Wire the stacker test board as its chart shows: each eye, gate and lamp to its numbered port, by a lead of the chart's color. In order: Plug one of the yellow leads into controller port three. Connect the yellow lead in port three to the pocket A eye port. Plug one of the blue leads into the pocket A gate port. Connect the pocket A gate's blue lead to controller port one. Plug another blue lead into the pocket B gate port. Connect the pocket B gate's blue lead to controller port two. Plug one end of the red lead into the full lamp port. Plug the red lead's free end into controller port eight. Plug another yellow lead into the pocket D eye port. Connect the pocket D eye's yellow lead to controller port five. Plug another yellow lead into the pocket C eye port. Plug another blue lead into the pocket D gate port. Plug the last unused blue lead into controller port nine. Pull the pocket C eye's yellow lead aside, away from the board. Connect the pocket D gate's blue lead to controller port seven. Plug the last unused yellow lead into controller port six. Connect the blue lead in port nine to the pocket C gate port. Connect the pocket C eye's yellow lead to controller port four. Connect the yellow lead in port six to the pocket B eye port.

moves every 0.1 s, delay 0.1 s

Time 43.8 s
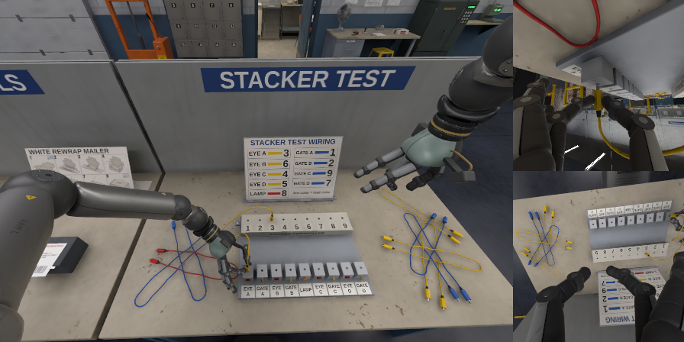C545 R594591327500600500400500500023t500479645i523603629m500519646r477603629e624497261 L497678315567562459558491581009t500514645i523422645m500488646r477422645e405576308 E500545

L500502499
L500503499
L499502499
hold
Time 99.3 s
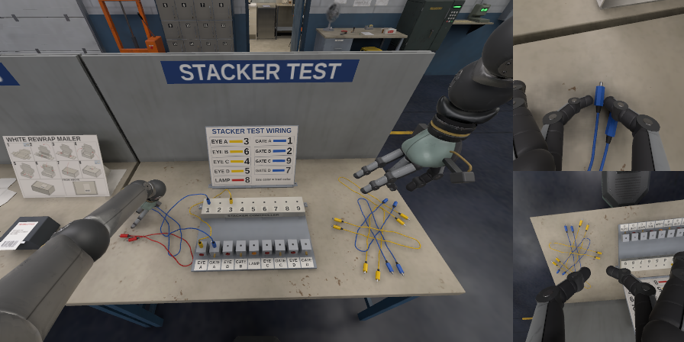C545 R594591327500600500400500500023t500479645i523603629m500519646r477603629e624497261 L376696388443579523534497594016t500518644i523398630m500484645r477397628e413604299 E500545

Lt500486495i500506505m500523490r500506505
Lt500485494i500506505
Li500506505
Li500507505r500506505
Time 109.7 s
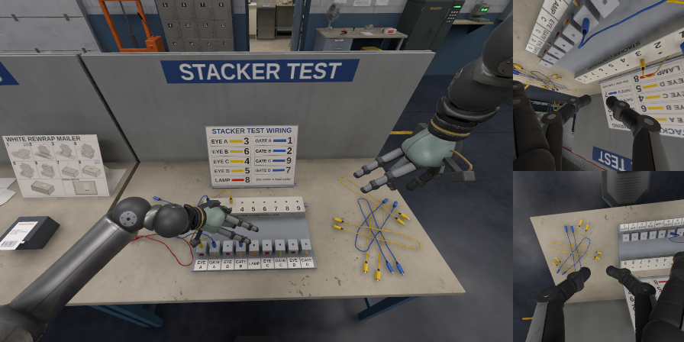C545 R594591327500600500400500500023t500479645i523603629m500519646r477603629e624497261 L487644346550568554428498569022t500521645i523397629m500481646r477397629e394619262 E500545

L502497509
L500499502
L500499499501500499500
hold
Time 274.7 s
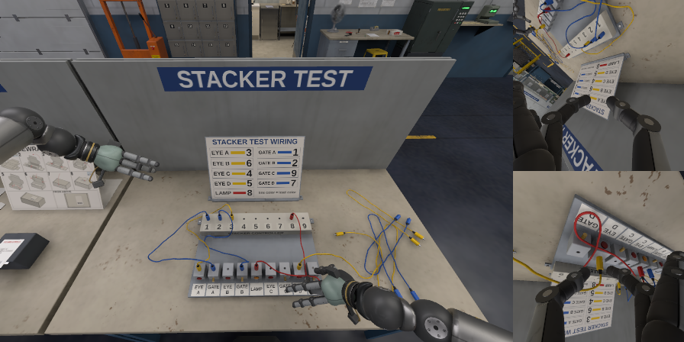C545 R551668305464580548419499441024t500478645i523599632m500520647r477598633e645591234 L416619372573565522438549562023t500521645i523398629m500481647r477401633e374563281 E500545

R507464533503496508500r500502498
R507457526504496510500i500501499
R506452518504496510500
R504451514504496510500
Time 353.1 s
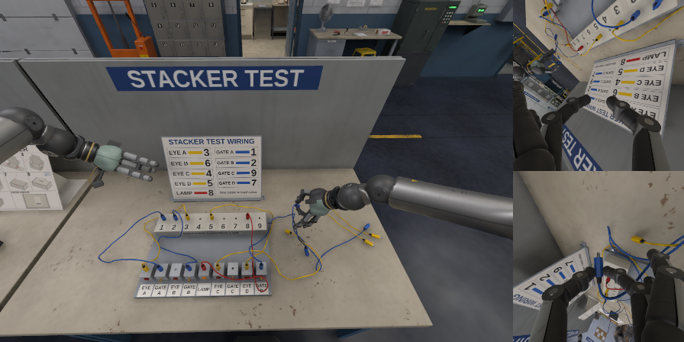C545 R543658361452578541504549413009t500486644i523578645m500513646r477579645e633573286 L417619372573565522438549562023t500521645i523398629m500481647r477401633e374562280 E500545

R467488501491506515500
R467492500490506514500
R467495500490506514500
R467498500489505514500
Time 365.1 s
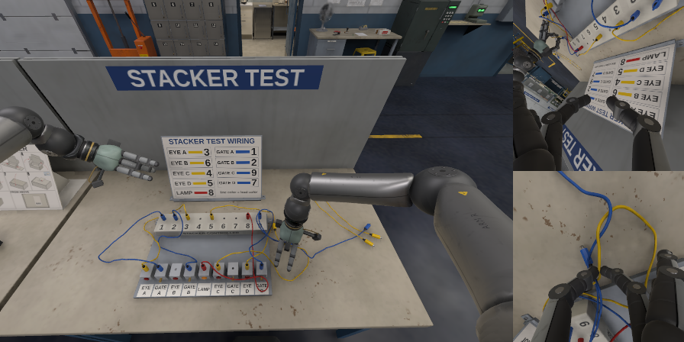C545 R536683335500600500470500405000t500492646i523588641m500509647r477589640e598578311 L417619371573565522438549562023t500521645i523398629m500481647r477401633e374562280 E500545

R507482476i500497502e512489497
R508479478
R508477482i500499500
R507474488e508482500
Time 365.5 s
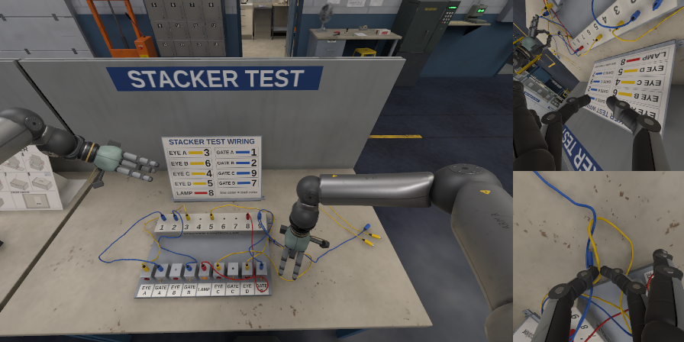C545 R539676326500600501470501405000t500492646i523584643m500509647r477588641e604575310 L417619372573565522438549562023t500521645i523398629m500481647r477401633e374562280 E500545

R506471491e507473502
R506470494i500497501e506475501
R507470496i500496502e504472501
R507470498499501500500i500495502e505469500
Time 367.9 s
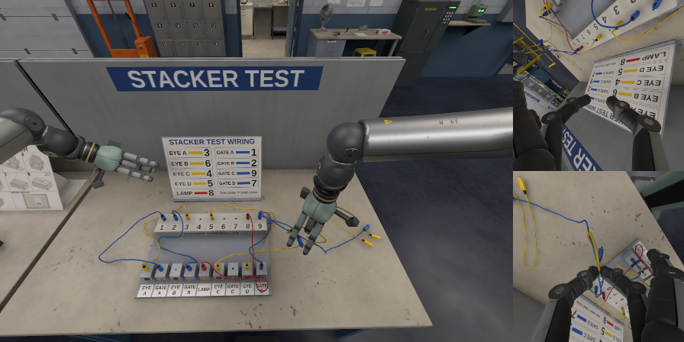C545 R549636327500600500435500424000t500492646i523578645m500509647r477588641e615538304 L417620372573565522438549562023t500521645i523398629m500481647r477401633e374563280 E500545

R510501502500518500500
R509502502500518500500
R509502503500519500500
R510502503500519499500e503500498
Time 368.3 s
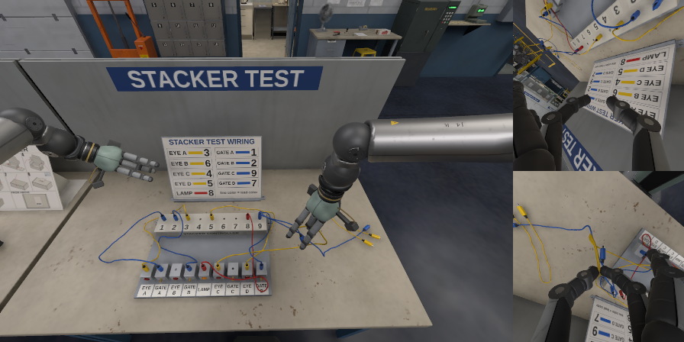C545 R552637328500600500419500442000t500492646i523578645m500509647r477588641e617540303 L417620372573565522438549562023t500521645i523398629m500481647r477401633e374562280 E500545

R510502503499518499500e500495499
R508501503500518500500e498493499
R507501504500518500500e500496499
R508502504500518500500e501501499
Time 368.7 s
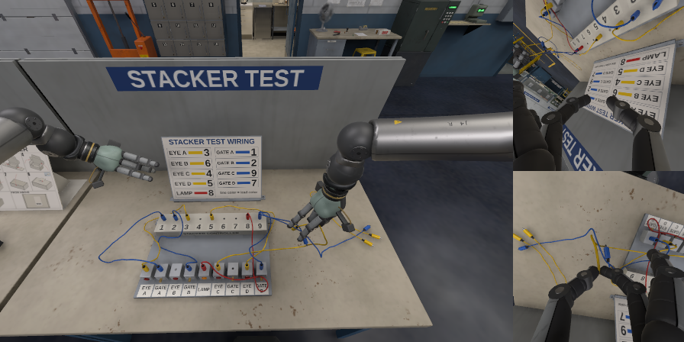C545 R555638330500600500406500467000t500492646i523578645m500509647r477588641e618538302 L417619372573565522438549562023t500521645i523398629m500481647r477401633e374562280 E500545

R507503505500518500500e502505500
R506503506500518500500e500504501
R505503506500519500500
R505503507500519500500
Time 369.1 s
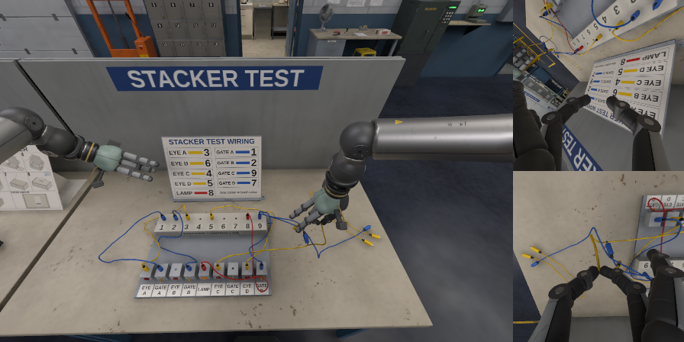C545 R558639333500600500400500498000t500492646i523578645m500509647r477588641e619539301 L417619372573565522438549562023t500521645i523398629m500481647r477401633e374562280 E500545

R505502506500518500500
R505502506500518500500
R505503506500518500500
R505503507500518500500
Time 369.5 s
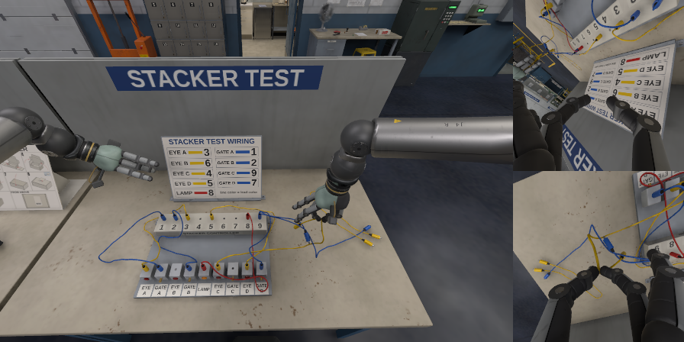C545 R559640336500600500402500522000t500492646i523578645m500509647r477588641e619541302 L417619372573565522438549562023t500521645i523398629m500481647r477401633e374562280 E500545

R505503507500518500500
R504503506500517500500
R504502505500516500500e496501503
R504501504500513500500
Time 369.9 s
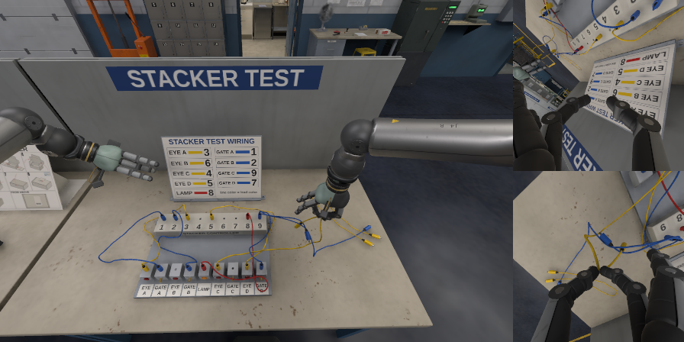C545 R561642340500600500413500549000t500492646i523578645m500509647r477588641e619543302 L417619372573565522438549562023t500521645i523398629m500481647r477401633e374562280 E500545

R503501503500509500500
R502501500500505500500
hold
hold
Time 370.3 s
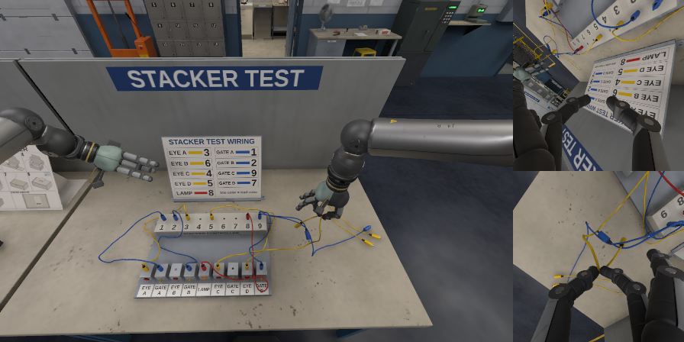C545 R561643341500600500418500557000t500492646i523578645m500509647r477588641e619544302 L417619371573565522438549562023t500521645i523398629m500481647r477401633e374562280 E500545

hold
hold
R503501509500501500500
R506504519
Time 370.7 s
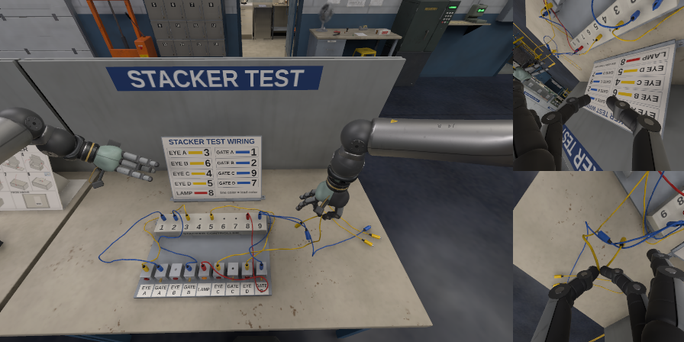C545 R562643343500600500418500558000t500492646i523578645m500509647r477588641e618544303 L417619372573565522438549562023t500521645i523398629m500481647r477401633e374562280 E500545

R508506524500502500500
R508506525500503500500
R507506525501503500500
R506506526501502500500
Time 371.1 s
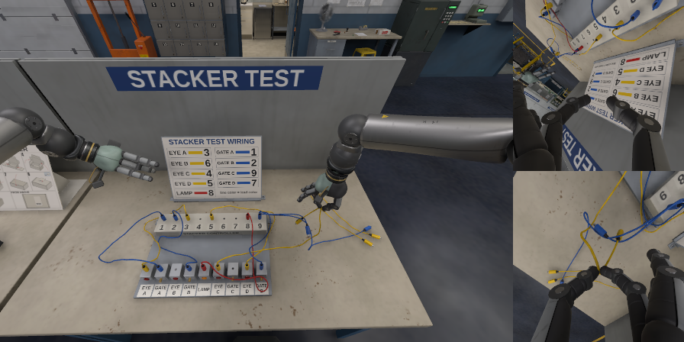C545 R564646354500600500420500560000t500492646i523578645m500509647r477588641e614546306 L417619371573565522438549562023t500521645i523398629m500481647r477401633e374562280 E500545

R503507526501502500500
R500508525501502500500e479504513
R496508525500502500500
R493507525500503500500
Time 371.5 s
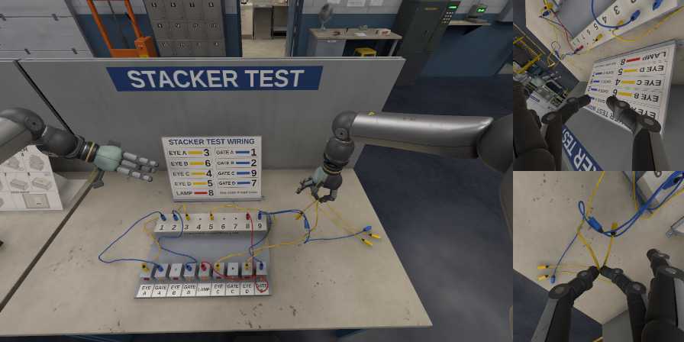C545 R565649364500600500422500563000t500492646i523578645m500509647r477588641e609548309 L417619371573565522438549562023t500521645i523398629m500481647r477401633e374563280 E500545

R491508524501503500500
R491508523501502500500
R492507519501502500500
R494505515
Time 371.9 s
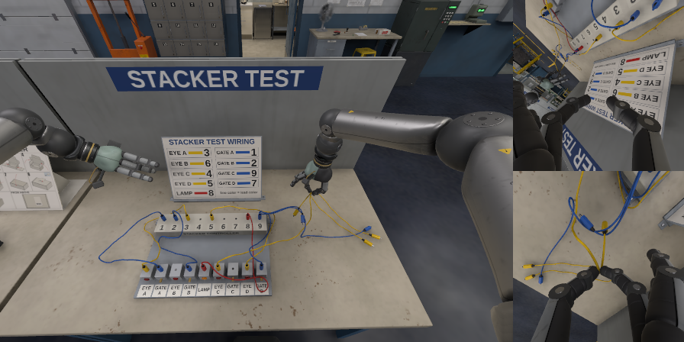C545 R560653375500600499424500565000t500492646i523578645m500509647r477588641e597551315 L417620371573565522438549562023t500521645i523398629m500481647r477401633e374562280 E500545

R497502508
hold
hold
R502499498
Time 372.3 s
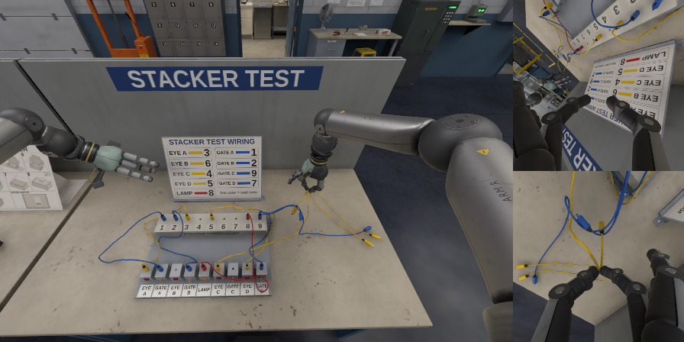C545 R559654378500600500425500566000t500492646i523578645m500509647r477588641e592553317 L417620371573565522438549562023t500521645i523398629m500481647r477401633e374562279 E500545

R502499499500501500500
hold
hold
hold
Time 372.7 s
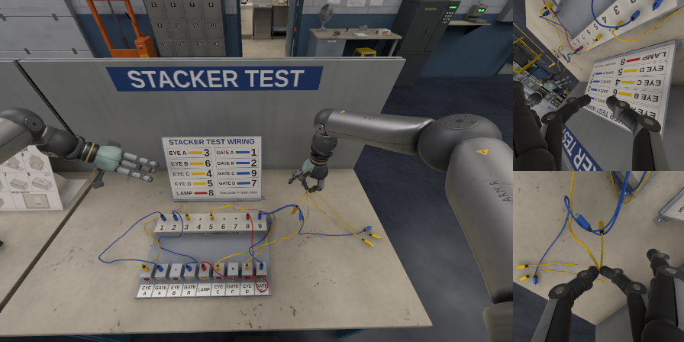C545 R559654379500600500426500567000t500492646i523578645m500509647r477588641e592553317 L417620371573565522438549562023t500521645i523398629m500481647r477401633e374562280 E500545

hold
R501499498
hold
R501499498
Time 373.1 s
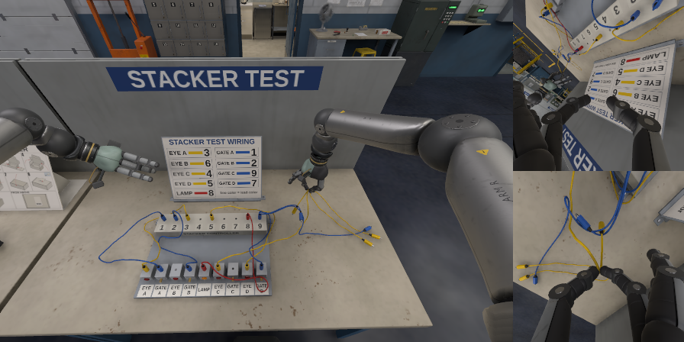C545 R559654378500600500425500567000t500492646i523578645m500509647r477588641e592553317 L417620371573565522438549562023t500521645i523398629m500481647r477401633e374562280 E500545

hold
hold
R509498489500502500500
R516496480500504500500
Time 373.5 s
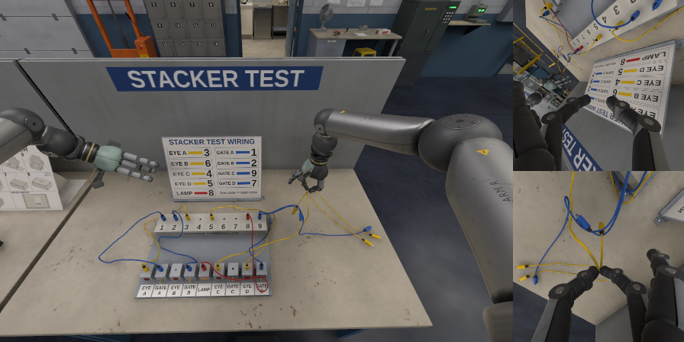C545 R559654378500600500426500567000t500492646i523578645m500509647r477588641e592553317 L417620371573565522438549562023t500521645i523398629m500481647r477401633e374562280 E500545

R522495474500506500500
R523494473500506500500
R523494472500506500500e529493485
R521494473500506500500
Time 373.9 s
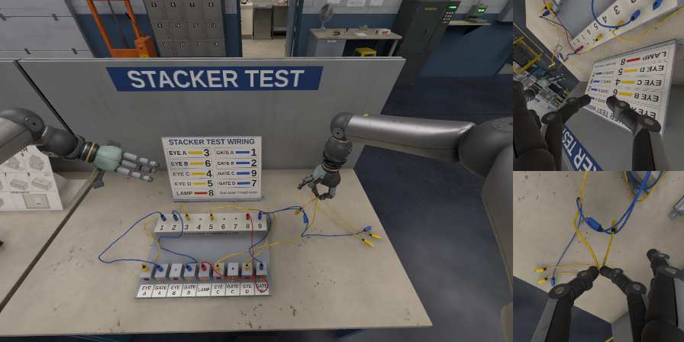C545 R568652368500600500431500573000t500492646i523578645m500509647r477588641e605552312 L417619371573565522438549562023t500521645i523398629m500481647r477401633e373562280 E500545

R520495472499506500500
R519495471499506500500
R517495469499507500500
R515494468500507500500
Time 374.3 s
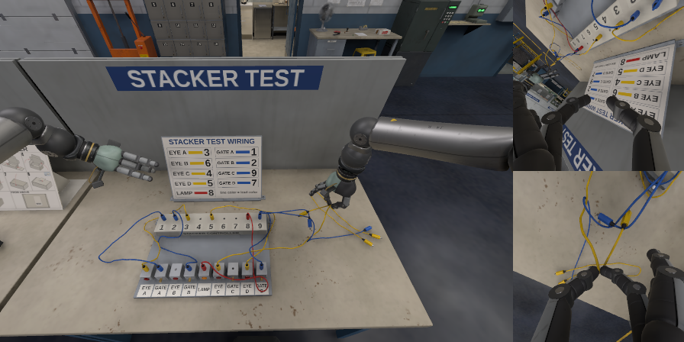C545 R577650354500600500439500580000t500492646i523578645m500509647r477588641e621549301 L417619371573565522438549562023t500521645i523398629m500481647r477401633e374562280 E500545

R513494467500506500500
R511494467500506500500e518497482
R510495467499506500500e517498482
R508495466499506500500e517499481
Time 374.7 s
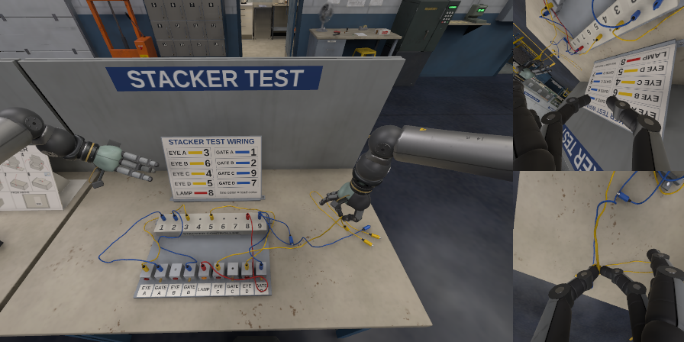C545 R581648340500600500447500585000t500492646i523578645m500509647r477588641e631549292 L417619372573565522438549562023t500521645i523398629m500481647r477401633e373562280 E500545

R507496466499506500500e516500481
R505496467500506500500
R504497465499506500500
R503497464499506500500
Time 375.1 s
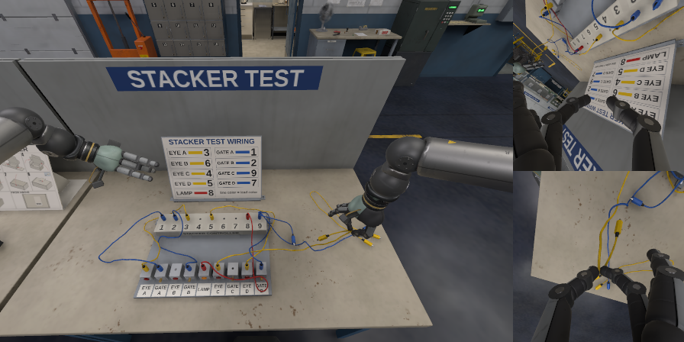C545 R584646326501600500455500589000t500492646i523578645m500509647r477588641e638549282 L417619372573565522438549562023t500521645i523398629m500481647r477401633e374562280 E500545

R501497464500506500500
R500497467500506500500
R500498471499505500500
R500499477499504500500
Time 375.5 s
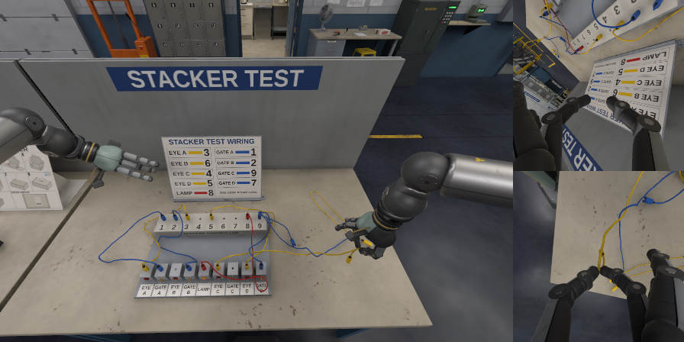C545 R584645313500600500462500593000t500492646i523578645m500509647r477588641e642550276 L417619372573565522438549562023t500521645i523398629m500481647r477401633e374562280 E500545

R500499487
R501499495500501500500
hold
hold
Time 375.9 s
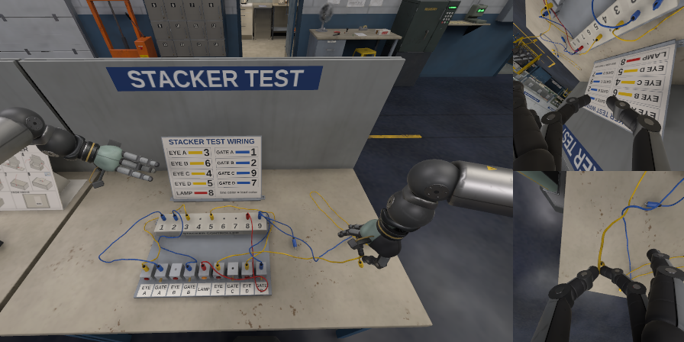C545 R584645309500600500465500594000t500492646i523578645m500509647r477588641e644551273 L417619372573565522438549562023t500521645i523398629m500481647r477401633e374562280 E500545

hold
hold
hold
hold
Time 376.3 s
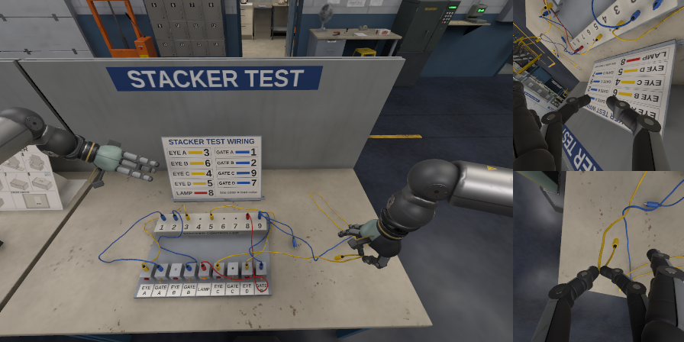C545 R584645309500600500465500594000t500492646i523578645m500509647r477588641e644551273 L417619372573565522438549562023t500521645i523398629m500481647r477401633e374562280 E500545

R500500499
hold
hold
R500499499
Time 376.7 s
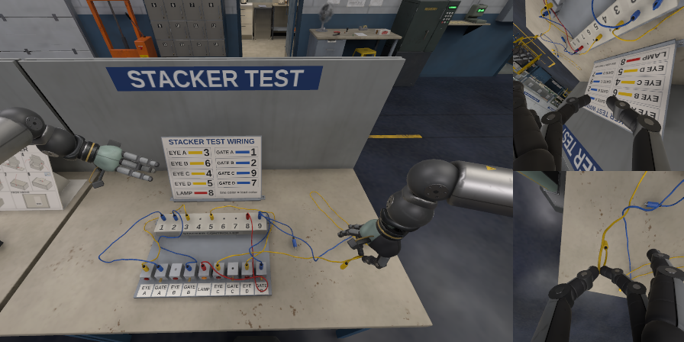C545 R584645309500600500465500594000t500492646i523578645m500509647r477588641e643551273 L417619372573565522438549562023t500521645i523398629m500481647r477401633e374562280 E500545

hold
hold
hold
hold
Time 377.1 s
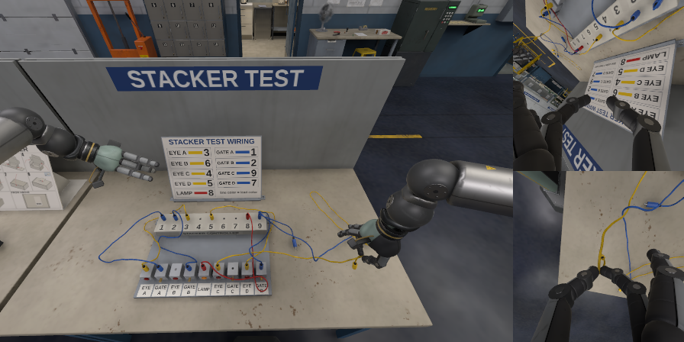C545 R584645309500600500465500594000t500492646i523578645m500509647r477588641e643551273 L417619372573565522438549562023t500521645i523398629m500481647r477401633e374562280 E500545

hold
hold
hold
hold
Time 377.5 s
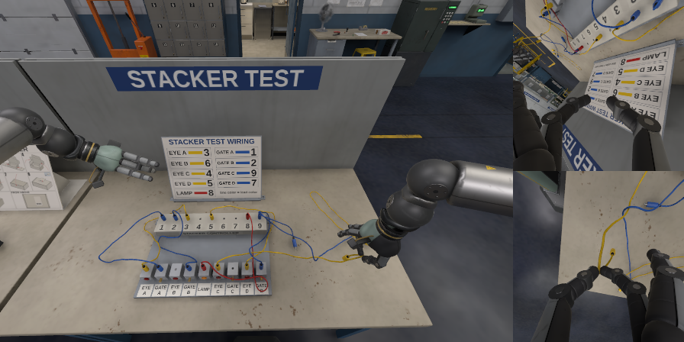C545 R584645309500600500465500594000t500492646i523578645m500509647r477588641e643551273 L417619372573565522438549562023t500521645i523398629m500481647r477401633e374562280 E500545

hold
hold
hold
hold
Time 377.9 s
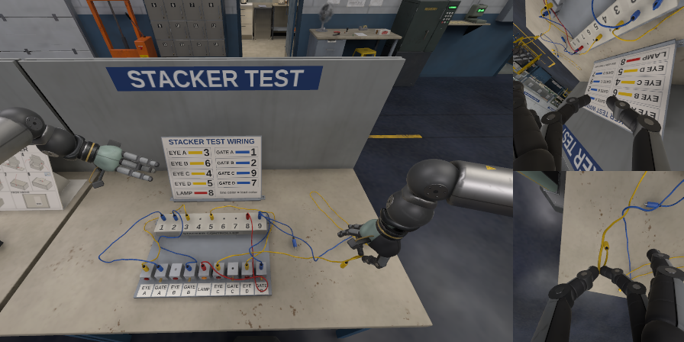C545 R584645309500600500465500594000t500492646i523578645m500509647r477588641e643551273 L417619372573565522438549562023t500521645i523398629m500481647r477401633e374562280 E500545

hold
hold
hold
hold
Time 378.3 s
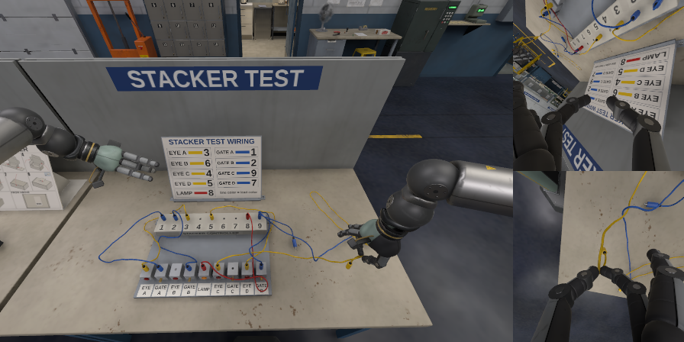C545 R584645309500600500465500594000t500492646i523578645m500509647r477588641e643551273 L417619372573565522438549562023t500521645i523398629m500481647r477401633e374562280 E500545

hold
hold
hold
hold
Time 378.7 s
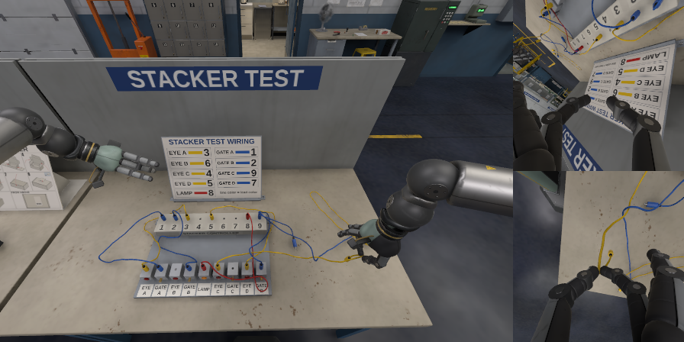C545 R584645309500600500465500594000t500492646i523578645m500509647r477588641e643551273 L417619372573565522438549562023t500521645i523398629m500481647r477401633e374562280 E500545

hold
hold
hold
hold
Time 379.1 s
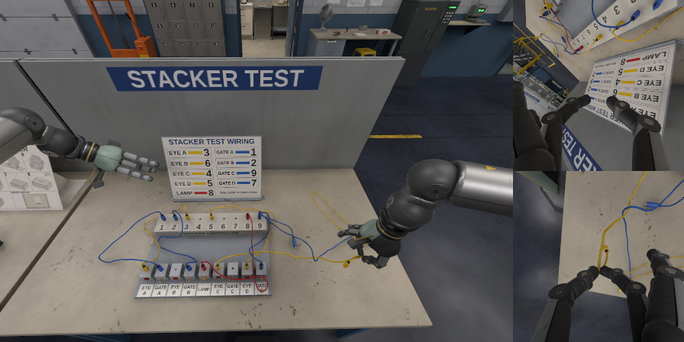C545 R584645309500600500465500594000t500492646i523578645m500509647r477588641e643551273 L417619372573565522438549562023t500521645i523398629m500481647r477401633e374562280 E500545

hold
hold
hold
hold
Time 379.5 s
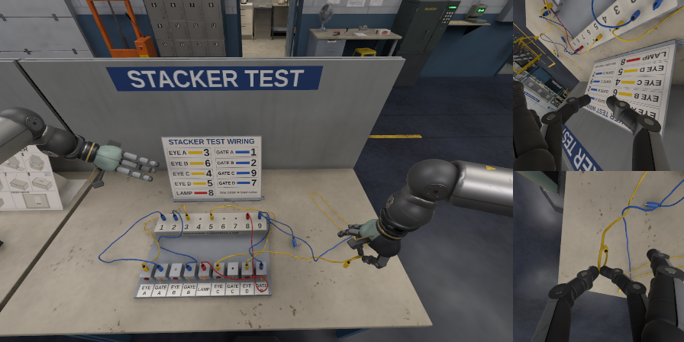C545 R584645309500600500465500594000t500492646i523578645m500509647r477588641e643551273 L417619372573565522438549562023t500521645i523398629m500481647r477401633e374562280 E500545

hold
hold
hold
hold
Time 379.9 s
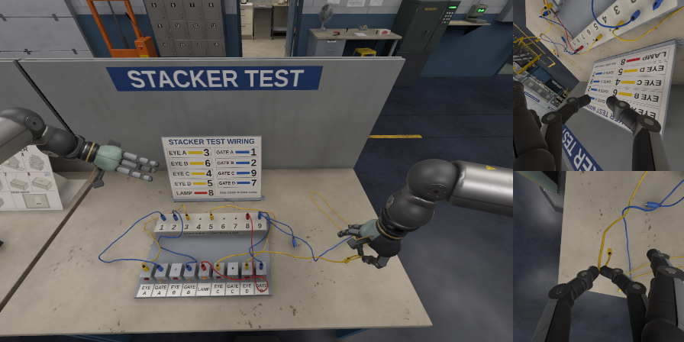C545 R584645309500600500465500594000t500492646i523578645m500509647r477588641e643551273 L417619372573565522438549562023t500521645i523398629m500481647r477401633e374562280 E500545

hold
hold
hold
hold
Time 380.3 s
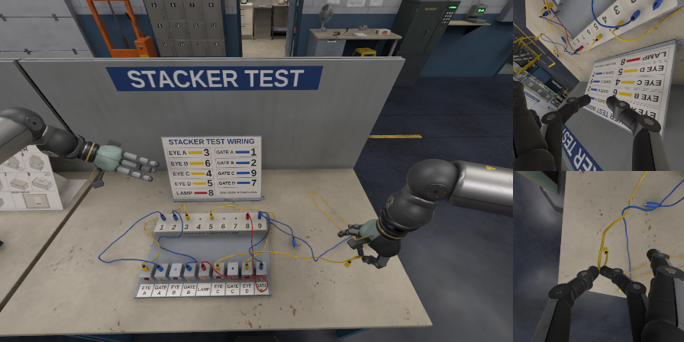C545 R584645309500600500465500594000t500492646i523578645m500509647r477588641e643551273 L417619372573565522438549562023t500521645i523398629m500481647r477401633e374562280 E500545

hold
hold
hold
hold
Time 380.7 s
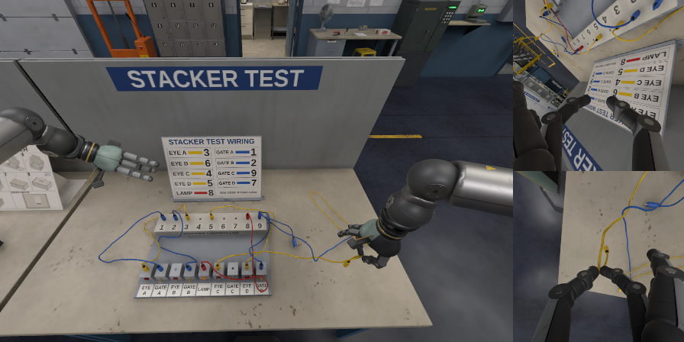C545 R584645309500600500465500594000t500492646i523578645m500509647r477588641e643551273 L417619372573565522438549562023t500521645i523398629m500481647r477401633e374562280 E500545

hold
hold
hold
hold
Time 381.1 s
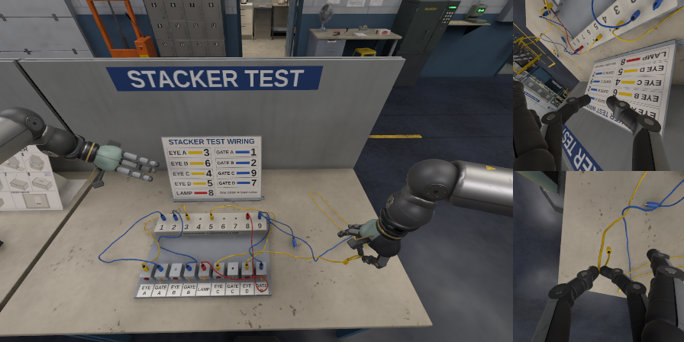C545 R584645309500600500465500594000t500492646i523578645m500509647r477588641e643551273 L417619372573565522438549562023t500521645i523398629m500481647r477401633e374562280 E500545

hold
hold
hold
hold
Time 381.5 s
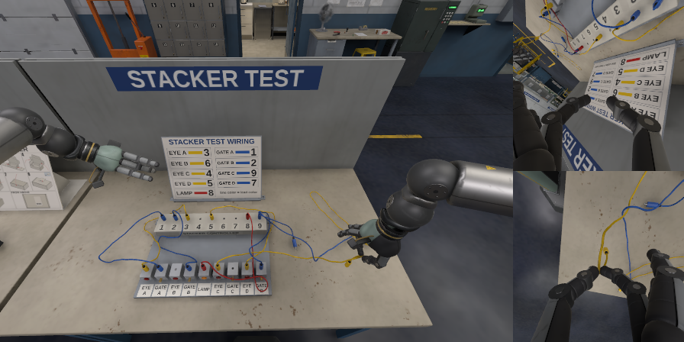C545 R584645309500600500465500594000t500492646i523578645m500509647r477588641e643551273 L417619372573565522438549562023t500521645i523398629m500481647r477401633e374562280 E500545

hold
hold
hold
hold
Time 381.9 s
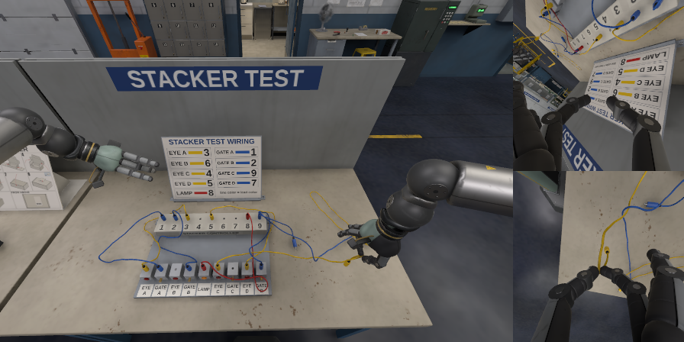C545 R584645309500600500465500594000t500492646i523578645m500509647r477588641e643551273 L417619372573565522438549562023t500521645i523398629m500481647r477401633e374562280 E500545

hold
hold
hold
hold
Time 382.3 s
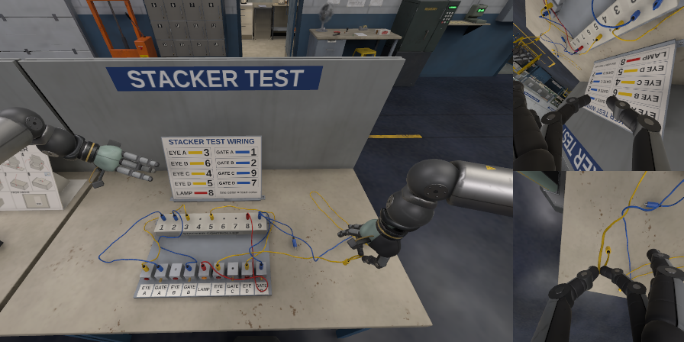C545 R584645309500600500465500594000t500492646i523578645m500509647r477588641e643551273 L417619372573565522438549562023t500521645i523398629m500481647r477401633e374562280 E500545

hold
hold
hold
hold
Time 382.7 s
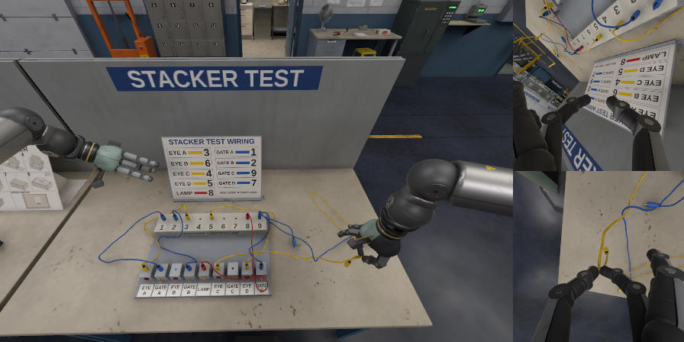C545 R584645309500600500465500594000t500492646i523578645m500509647r477588641e643551273 L417619372573565522438549562023t500521645i523398629m500481647r477401633e374562280 E500545

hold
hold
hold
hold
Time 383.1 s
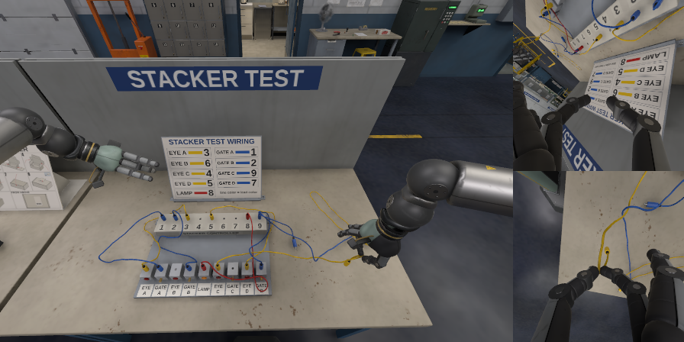C545 R584645309500600500465500594000t500492646i523578645m500509647r477588641e643551273 L417619372573565522438549562023t500521645i523398629m500481647r477401633e374562280 E500545

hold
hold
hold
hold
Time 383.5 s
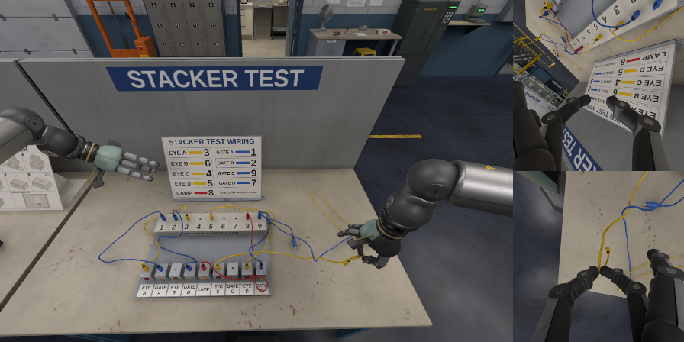C545 R584645309500600500465500594000t500492646i523578645m500509647r477588641e643551273 L417619372573565522438549562023t500521645i523398629m500481647r477401633e374562280 E500545

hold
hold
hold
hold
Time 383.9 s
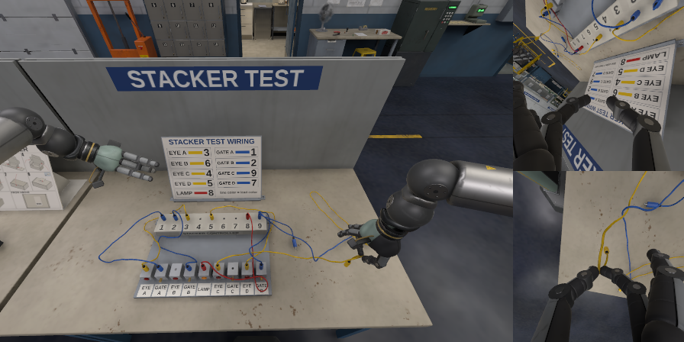C545 R584645309500600500465500594000t500492646i523578645m500509647r477588641e643551273 L417619372573565522438549562023t500521645i523398629m500481647r477401633e374562280 E500545

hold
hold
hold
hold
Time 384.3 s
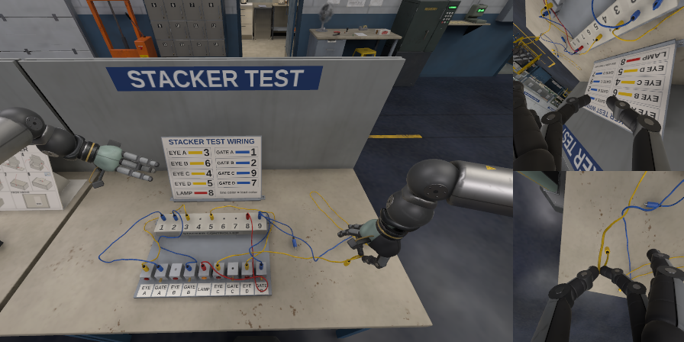C545 R584645309500600500465500594000t500492646i523578645m500509647r477588641e643551273 L417619372573565522438549562023t500521645i523398629m500481647r477401633e374562280 E500545

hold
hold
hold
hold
